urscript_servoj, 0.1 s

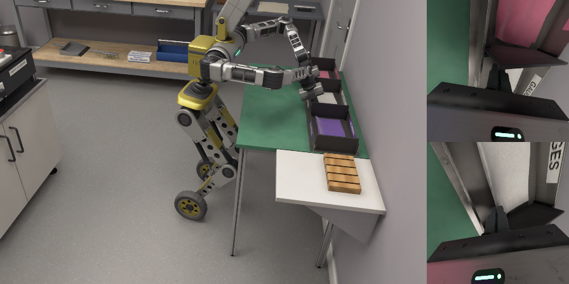R joints 95 11 -104 85 -111 65 -20, 542 23 32, 46 10 -88, 86 19 47, 2. L joints 99 50 -109 113 62 -72 -7, 498 219 32, 46 10 -88, 86 19 47, 3. Torso joints 303. Base. Camera 590 -1752 1002, -26 77 -58, 94 34 4
servoj([1.6596, 0.1935, -1.8223, 1.4891, -1.9309, 1.1369, -0.3553]) # right
rq_move(250) # right
servoj([1.7218, 0.8669, -1.8949, 1.9747, 1.0802, -1.2489, -0.1274]) # left
rq_move(249) # left
set_torso([0.303])
set_base([0.000, 0.000, 0.0000])

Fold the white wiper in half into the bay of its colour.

rq_move(208) # right
servoj([1.7236, 0.8677, -1.8938, 1.9723, 1.0832, -1.2488, -0.1317]) # left
rq_move(209) # left
set_base([0.000, 0.000, 0.0004])
